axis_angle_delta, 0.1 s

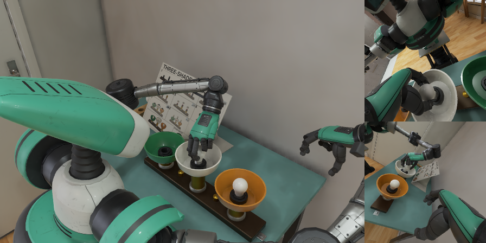R 539 -332 274, 2 14 -99, 18 97 14, 70, tips 15 5 124, 23 90 125, 6 89 125, -10 40 66, -21 39 60. L 418 -10 189, 1 -1 -100, 96 27 1, 35, tips 15 -21 124, 24 -71 126, 6 -71 126, -10 -43 55, -22 -42 51. Base. Camera -137 -504 823, 57 59 -57, 71 -70 -1

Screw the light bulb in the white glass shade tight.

right position: 0.1 0.1 0.0; rotation: -0.15 0.99 0.08 0.1; gripper: 7.0; thumb: 0.0 0.0 0.0; middle: 0.0 0.0 0.0; ring: 0.0 0.0 0.0; little: 0.0 0.0 0.0
left position: 0.0 0.1 0.1; rotation: 0.04 0.00 -1.00 26.6; gripper: 2.0; thumb: 0.2 -2.2 -0.6; index: -0.2 1.4 -0.3; middle: 0.0 1.2 -0.4; ring: 0.0 0.1 0.0; little: 0.0 0.0 0.0
base: 0.0 0.0 0.0
